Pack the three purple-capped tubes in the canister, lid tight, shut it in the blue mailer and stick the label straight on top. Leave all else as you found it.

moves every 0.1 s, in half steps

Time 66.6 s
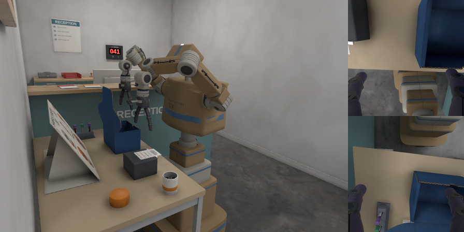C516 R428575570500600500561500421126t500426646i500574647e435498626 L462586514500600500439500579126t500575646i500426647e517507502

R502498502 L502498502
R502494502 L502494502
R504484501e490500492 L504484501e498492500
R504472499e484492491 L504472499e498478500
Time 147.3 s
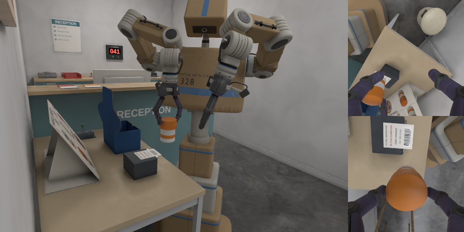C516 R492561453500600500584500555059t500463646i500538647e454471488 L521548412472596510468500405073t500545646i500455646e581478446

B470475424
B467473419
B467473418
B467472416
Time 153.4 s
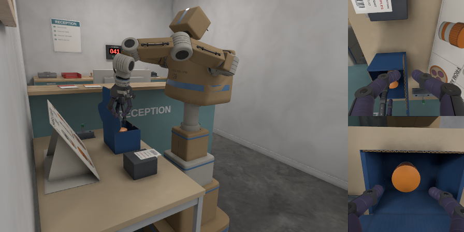C516 R429586536500600500553500415076t500454646i500546647e436496586 L440565482485596525415500447017t500517646i500483646e506490485

R501482504
hold
hold
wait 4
R501498506
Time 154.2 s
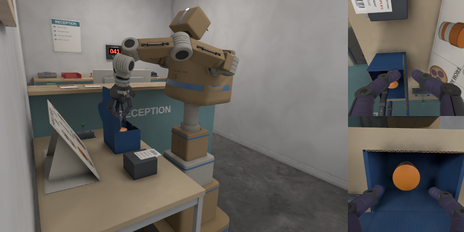C516 R429585536500600500553500415076t500454646i500546647e436495586 L440565482485596525415500447017t500517646i500483646e506490485

hold
hold
R503496504
R501494506498496500500t500506500i500494500
R495482526496478499500t500512500i500488500
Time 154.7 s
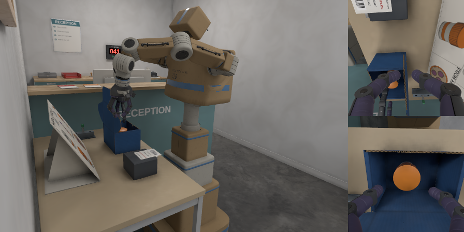C516 R428585536500600500554500416074t500455646i500545647e436495587 L440565482485596525415500447017t500517646i500483646e506490485

R486468550493458497500t500512500i500488500
R474450571489436496500t500512500i500488500
R462440584485422495500t500512500i500488500e447444605
R452434584483416495500t500512500i500488500e460442609
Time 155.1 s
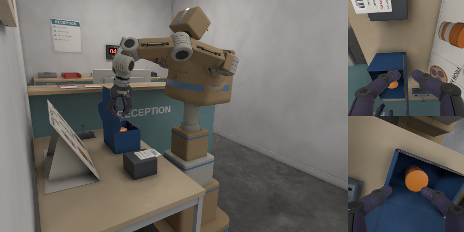C516 R425578546502600494578495438047t500469646i500532647e426486604 L440565482485596525415500447017t500517646i500483646e506490485

R441434580483412497500t500512500i500488500
R426442565482412502500t500506500i500494500
R414452549478410505500t500504500i500494500e487488562
R402470529477410507500t500503499i500495499e486516530
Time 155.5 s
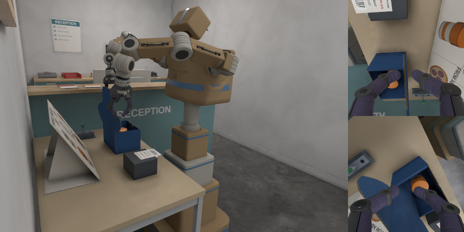C516 R409565561510598483599491504022t500481646i500520647e421478624 L440565482485596525415500447017t500517646i500483646e506490485

R400490511477416507500t500508497i500489496e490532490
R416504499481434508500t500501500i500498500e495536464
R439508492485454507500t500498501i500501501e498534460
R472506494493476506500e500524469
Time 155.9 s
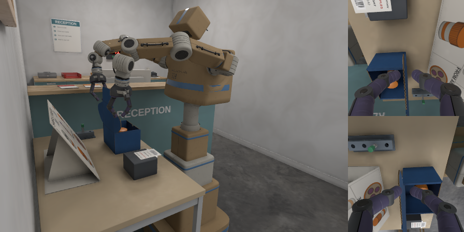C516 R391565562516596476587498550014t500484646i500515646e420484621 L440566482485596525415500447017t500517646i500483646e506490485

hold
hold
hold
hold
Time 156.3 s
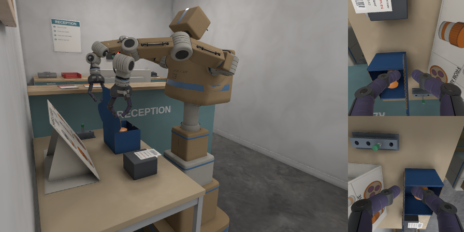C516 R390566562516596475585500553017t500483646i500516647e419485620 L440565482485596525415500447017t500517646i500483646e506490485

hold
R506496499 L506500501
hold
R506496499 L508498500
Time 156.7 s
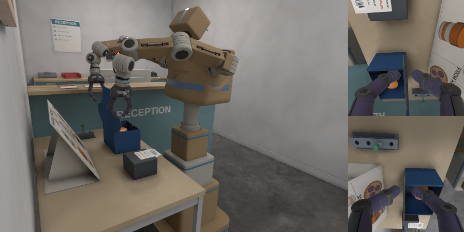C516 R390565562516596475585500553017t500483646i500516647e420485620 L440566482485596525415500447017t500517646i500483646e506490485

hold
hold
R504498501
R504506499t500503499i500497499 L503506504t500498499i500503499
R503520495t500506498i500491497 L500520508t500494498i500510497
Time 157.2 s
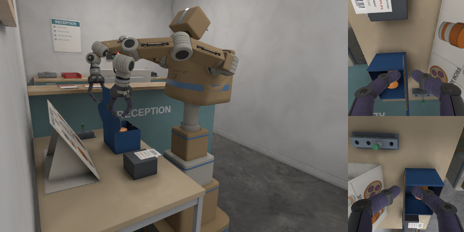C516 R390566561516596475585500553016t500483646i500516647e420485619 L440566482485596525415500447017t500517646i500484646e506490485

R504532491t500502499i500497499 L498532511t500497499i500504499
R508536490498498500500t500504499i500493498 L498536511t500494498i500509497
R511532492t500498502i500504502 L500532510t500502502i500496502
R511530494 L502530512t500503502i500494503
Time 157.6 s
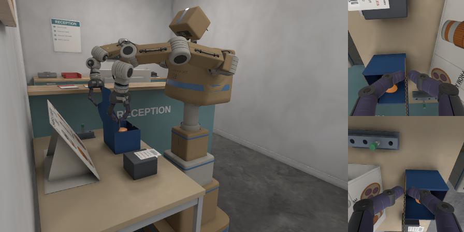C516 R391573559516596475584500554006t500487645i500510645e419490618 L439573484485596525415501447004t500512644i500491644e504495486

R509520494t500497501 L502522510i500493503
R506510499 Li500497501
hold
L506498501
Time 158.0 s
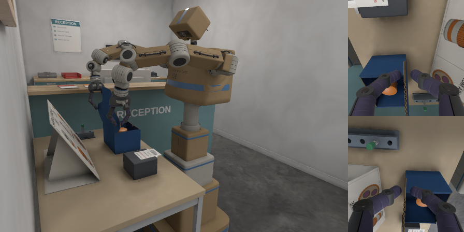C516 R391577559516595475584500554014t500484646i500515647e418492617 L438576485485596525415500447014t500516646i500485647e504497486

hold
hold
Rt500505500i500495500 Lt500495500i500506500
R504496501
Rt500505500i500494500 Lt500494500i500506500
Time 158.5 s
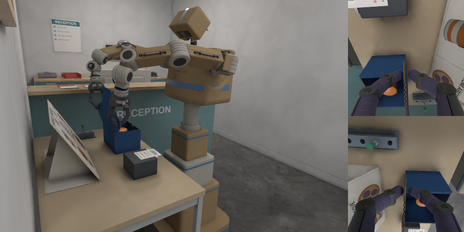C516 R391576559516595475584500554006t500489646i500511647e418492617 L438576485485596525415500447006t500511646i500489647e504497486

Rt500505500i500494500 Lt500494500i500506500
Rt500505500i500494500 Lt500495500i500506500
Rt500505500 Lt500498499i500505498
Rt500508496i500488494 Lt500490494i500517490
Rt500516491i500475485 Lt500482489i500528482
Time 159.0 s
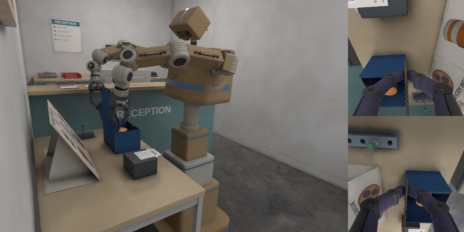C516 R391576559516595475584500554000t500492647i500508648e418491617 L438576485485596525415500447000t500508646i500493647e504497486

R506498501500506500500t500522486i500466477 L507498503498496500500t500478487i500532479
R513498505500526502500i500468478 L514498509498474500500i500531480
R523498512500548502500t500522487i500467478 L524498515498452500500
R536496517498564502500 L534498526500436502500
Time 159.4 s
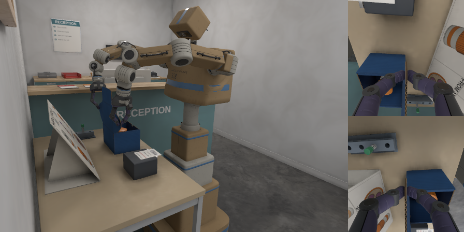C516 R393577559511596473592501539000t500493645i500506646e417492623 L440577486481596521425499433000t500507645i500494646e508496480

R546496517498572500500 L538498533501430504500
R554498513496572501500 L537496541499428504500
R559500508496574501500e497504525 L533498548501426504500
R560500502496572499500 L528500553505426505500e502508498
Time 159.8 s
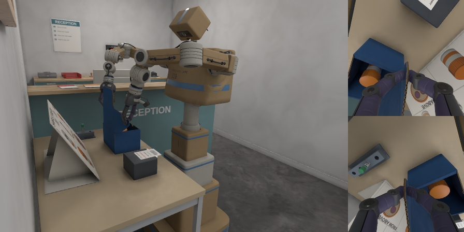C516 R402577562495595470599502489000t500493645i500506646e415493635 L446577493471595508467497406000t500507645i500494646e516499470

R559500498493572495500 L522502555507428505500e489510508
R560502492490570490500 L516502558511430506500e477516519
R558502486489570488500 L510502559516432507500e476514521
R558502475487570488500 L503502563516432509500e467494536
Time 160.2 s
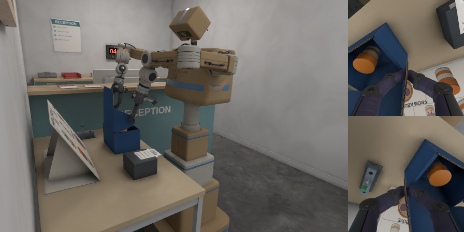C516 R413577560484594469583495444000t500493645i500506646e415494631 L449577504465594499515504401000t500507645i500494646e514501472

R555504470484568491500 L497504562517432511500e461480547
R554508466476562495500 L490508561516436517500e463490547
R546514468471550498500 L491514553511450524500
R536522484467528507500 L502522536505474534500
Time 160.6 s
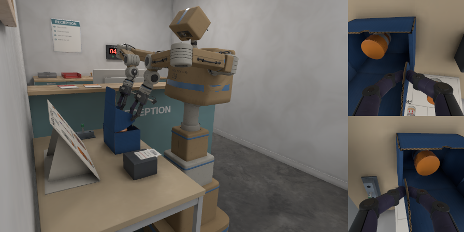C516 R423579553473589464552482416000t500494645i500506646e417496620 L447579516456590491554518418000t500506645i500493646e506500481

R525530503467506519500 L515530521496496540500
R519536514469494529500 L522536510486506540500
R517538515474490534500 L524540507479510535500
R511532514482488530500 L519534504480510529500
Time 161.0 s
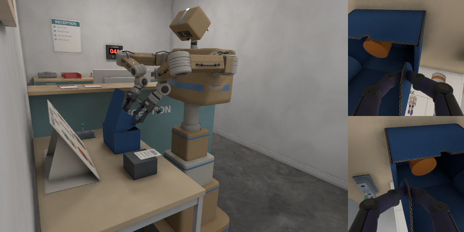C516 R427586554459574447556474421000t500494645i500507647e416508620 L450586519435574486547525416000t500506645i500493646e505509482

R513526512489488525500e495538517 L516526501482510520500
R507518513492490520500e496496519 L514518497485510515500e507530496
R504508509495494513500e496484511 L510510498490506510500e509522494
Re498486509 Le507512494
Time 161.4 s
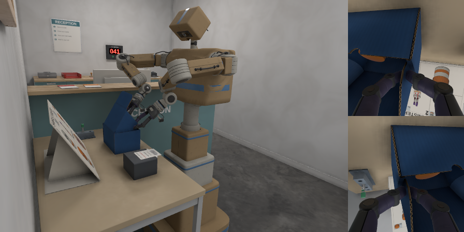C516 R427591556453565440564478426000t500494645i500507647e415512623 L451591518426565483539522411000t500506645i500493646e506516483

Rt500520489 L504496501
R504494499500500500500 Li500533479
hold
R504496499
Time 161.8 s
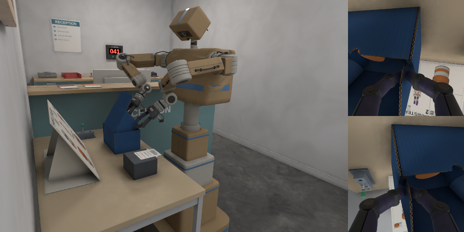C516 R427591556452564440564479426000t500494645i500507647e415512623 L451591518425564482539521410000t500506644i500493647e506517483

hold
hold
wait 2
R504494499
hold
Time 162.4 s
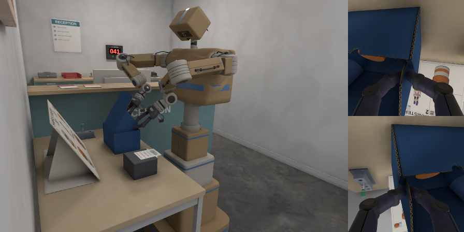C516 R427591556452564440564479426000t500494645i500507647e415512624 L451591518425564482539521410000t500506644i500493647e506517483

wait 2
Lt500489495i500520490
Lt500499499i500502499
Lt500502500i500498500
Ri500466476 Lt500504500i500497500
Lt500508500i500493499
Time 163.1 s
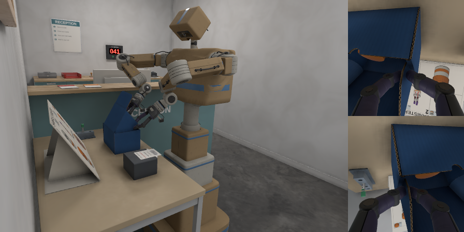C516 R427591556452564440564479426000t500494645i500507647e415512624 L451591518425564483539521410002t500508645i500490647e506517482

Lt500510501i500492499
Lt500506501i500494500
R504496499 Lt500502501i500498500
L512490508502500498500
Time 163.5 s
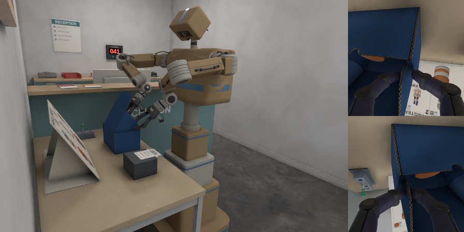C516 R427591556452564440564479426000t500494645i500507647e415512624 L451591518425564483539521410017t500517646i500483646e506517482

L524474517505500493500e486476513
Re500492492 L537460513509500486500e489444506
L545456492514500479500e513418475
R504500499 L547460463518498470500e557424429
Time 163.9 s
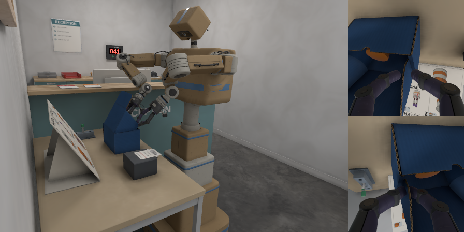C516 R427591556452564440564478426000t500494645i500507647e415512623 L458585519431571487541523412016t500516646i500484646e505508482

R506504499 L543456432523500462500e604450384
R506508499 L521448418526504466500
R506508499 L488428425526508476500
R504506501 L459412449524508487500
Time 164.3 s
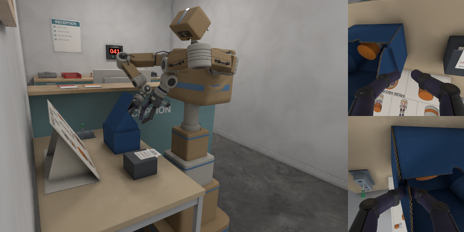C516 R427592556452564440564479426000t500494645i500507647e416510621 L462575505449586500545527415016t500516646i500484646e525498463

R502504502e502492489 L443404473522508489500
Re501496494 L438402499521510492500
Rt500519490i500465476 L437410532521510492500
L443424559519508492500
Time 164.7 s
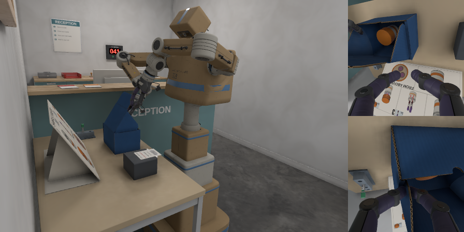C516 R427592556452564440564479426000t500494645i500507647e416509620 L450557504455588516542536417016t500516646i500484646e526490464

L447436581515506493500
L454450591511504496500
L456456599509504496500e443472569
L458466601509504496500
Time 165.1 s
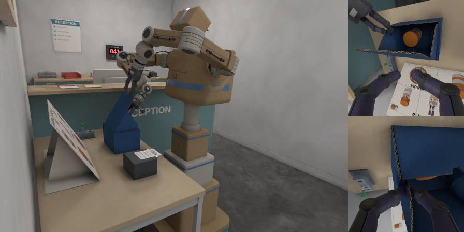C516 R427592556452564440564479426000t500494645i500507647e416509620 L440546522460588526541542419016t500516646i500484646e514484477

L461476598508502498500
L469494586
L474516573502500502500
L489534555
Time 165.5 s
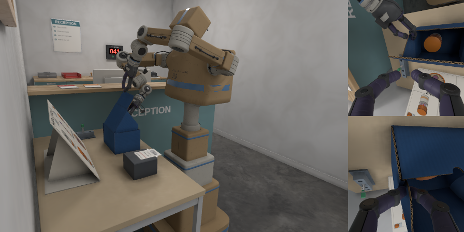C516 R427592556452563440564479426000t500494645i500507647e416509620 L434544539462588529540544420016t500516646i500484646e505483490

L508544547499500504500
L521546541496500509500
L527554531492500512500
L527562521491502514500
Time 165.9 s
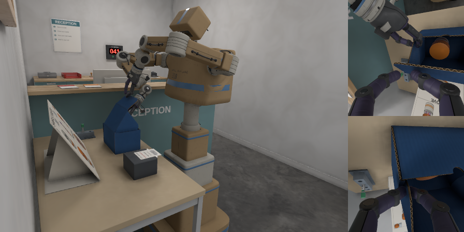C516 R427592556452564440564479426000t500494645i500507647e416509620 L435555549458587527539544419015t500515645i500484646e502489492

L519568510491502514500t500502501e494536493
L509570502491500516500
L499570496489500517500t500503501
L490568490489500517500
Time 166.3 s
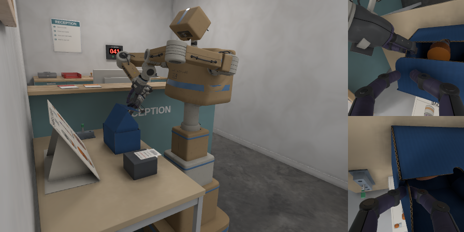C516 R427592556452564440564479426000t500494645i500507647e416509620 L437568550448583521533542416014t500514645i500484646e501497491

Rt500518491i500464475 L477564480489500517500t500504502
L481542479492500512500t500505502
R504502499 L503510487498500502500
R504500501 L523484495503500495500t500505502
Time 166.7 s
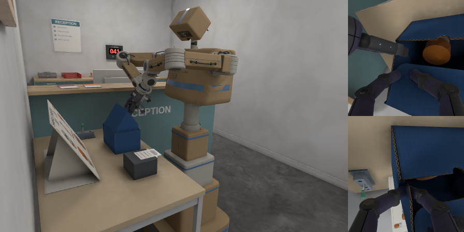C516 R427592556452564440564479426000t500494645i500507647e416509620 L434577547443580518530540414015t500516646i500484646e501503490

R504498501 L532468497505500493500
L528468496505500493500t500504501
R504498499 L518480498
R504498499
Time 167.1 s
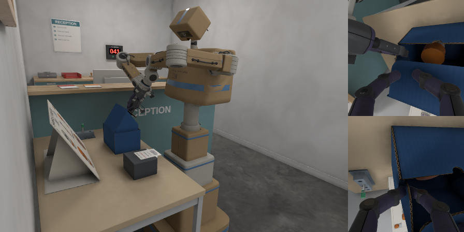C516 R427592556452564440564479426000t500494645i500507647e416510621 L438572547446582520532542415018t500518647i500484646e502500488

Lt500501500
hold
Rt500510495i500478488
Rt500501499i500498499 Lt500500501
Rt500498500i500502500
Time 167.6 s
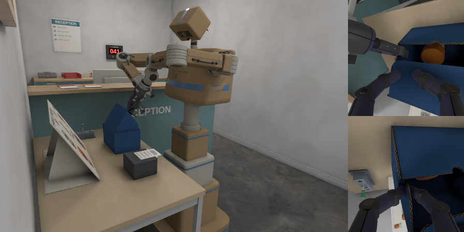C516 R427592556452564440564479426000t500493645i500508647e416510621 L439572547446582520532542415018t500518646i500484646e502499488

Rt500496500i500503500 Lt500499500
Rt500491500i500508499
Rt500489501i500508499
Rt500488502i500506500
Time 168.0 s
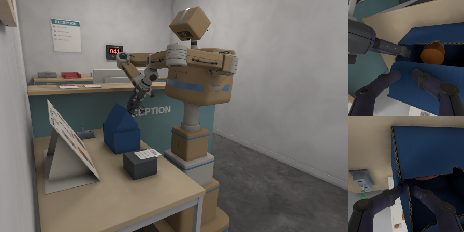C516 R427592556452564440564479426014t500485645i500516646e416510621 L439572547446582520532542415016t500516646i500484646e502499488

Rt500492502i500502500
R515496501502498498500t500500501 Lt500501500
R523488503503498495500t500503500e499550523
R523482512505500493500e504568518
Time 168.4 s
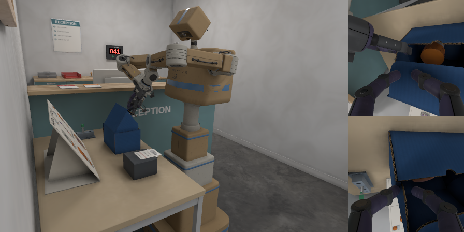C516 R430591557455566440564478427018t500482646i500517647e415514623 L439572547446582520532542415016t500516646i500484646e502499488

R513476516505502495500e511556485
R506466521506502491500e505502483
R501460533513504485500e490452510
R476464552521504475500e478424590
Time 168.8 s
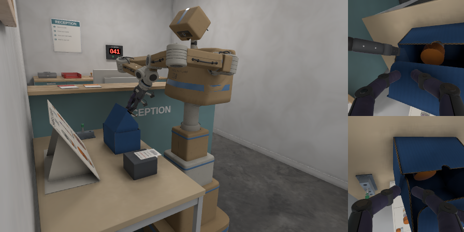C516 R431585563461574445562477425017t500483646i500517647e416517624 L439572546446582520532542415016t500516646i500484646e502499488

R452464561524502466500e482442659
R431462539519496463500
R418450499510494469500
R416448460503492475500
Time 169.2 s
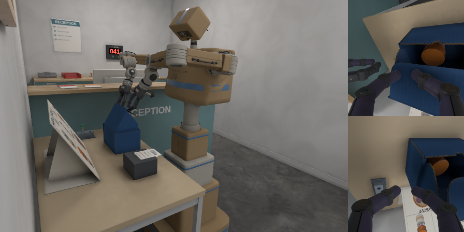C516 R417578568480586454557472423017t500483646i500517647e414507649 L439572547446582520532541415016t500516646i500484646e502499488

R422448439502492479500
R435454426502492479500
R453462414501492477500
R482468404499492476500 Lt500503501
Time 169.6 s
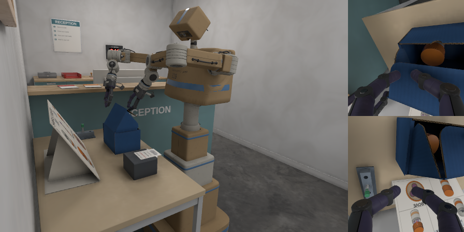C516 R404570553497589454556463426017t500483646i500517647e414503640 L439572547446582520532541415015t500516646i500484646e502499487

R516474403499494478500
R548478410500494482500e515484405
R567480422501496485500
R567480439502498489500
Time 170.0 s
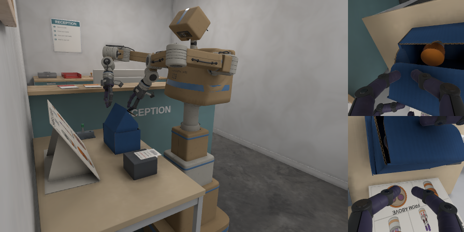C516 R414566535511588455554456428017t500483646i500517647e416500622 L439572547446582520532542415016t500516646i500484646e502499488

R554484458500498492500
R536488476
hold
hold
